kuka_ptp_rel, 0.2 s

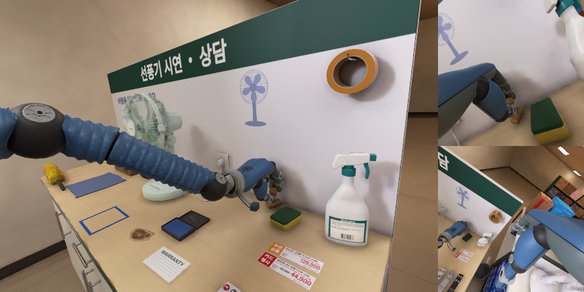R joints 152 -4 10 37 -8 -78 9, 773 -164 724, 0 0 -100, 100 0 0, 154, tips 26 -17 196, 37 167 199, 7 168 200, -22 168 194. L joints 93 12 41 52 5 31 -47, 1086 196 73, 62 0 -78, -78 0 -62, 21, tips 27 -50 198, 37 -97 199, 7 -98 199, -22 -92 194. Torso joints 340. Camera 428 -189 452, 69 69 -24, 69 -72 -9

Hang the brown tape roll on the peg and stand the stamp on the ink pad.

R: PTP_REL {A1 0.10, A2 0.00, A3 0.01, A4 0.13, A5 0.00, A6 0.05, A7 0.02}
L: PTP_REL {A1 4.25, A2 3.95, A3 0.29, A4 6.24, A5 -3.83, A6 -1.46, A7 1.23}
L: GRIP(6.3)
L: SET_thumb({thumb_x -0.7, thumb_y -0.9, thumb_z -0.3})
